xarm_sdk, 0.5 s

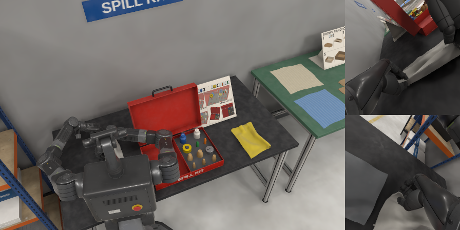R 388 129 68, 2 -15 -99, -4 99 -15, 1, tips 15 37 124, 23 57 125, 2 49 126, -10 43 56, -22 42 51. L 576 171 68, 4 -14 -99, -21 97 -15, 0, tips 15 -39 123, 25 -51 126, 6 -54 123, -10 -43 56, -22 -42 51. Base. Camera -711 -173 1484, 70 -8 -71, -17 -98 -5
right.set_servo_cartesian([387.8, 129.2, 68.1, -171.5, 0.9, -177.4])
right.set_gripper_position(9)
right.move_thumb(15.1, 36.8, 123.7)
right.move_index(23.1, 56.5, 124.7)
right.move_middle(1.6, 49.2, 126.0)
right.move_ring(-10.2, 43.2, 55.7)
right.move_little(-22.0, 41.6, 50.5)
left.set_servo_cartesian([575.7, 171.0, 67.5, -171.5, 0.3, -167.6])
left.set_gripper_position(0)
left.move_thumb(15.4, -38.7, 123.3)
left.move_index(24.5, -51.5, 126.1)
left.move_middle(6.5, -54.2, 123.5)
left.move_ring(-9.9, -42.8, 55.9)
left.move_little(-21.8, -41.7, 50.7)
base.move(0.0, 0.0, 0.0)

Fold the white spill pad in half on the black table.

right.set_servo_cartesian([381.6, 161.8, 43.8, -169.7, 0.8, -174.2])
right.set_gripper_position(0)
right.move_thumb(16.5, 51.8, 118.6)
right.move_index(22.2, 52.2, 122.7)
right.move_middle(4.7, 39.0, 120.4)
right.move_ring(-10.8, 42.8, 55.3)
right.move_little(-21.5, 41.6, 50.5)
left.set_servo_cartesian([570.1, 202.6, 43.6, -169.5, 0.0, -167.5])
left.move_thumb(17.0, -54.0, 117.5)
left.move_index(20.6, -39.2, 121.0)
left.move_middle(6.0, -50.8, 121.8)
left.move_ring(-10.3, -42.4, 55.9)
left.move_little(-21.3, -41.5, 51.0)
base.move(-0.2, 0.0, 0.0)
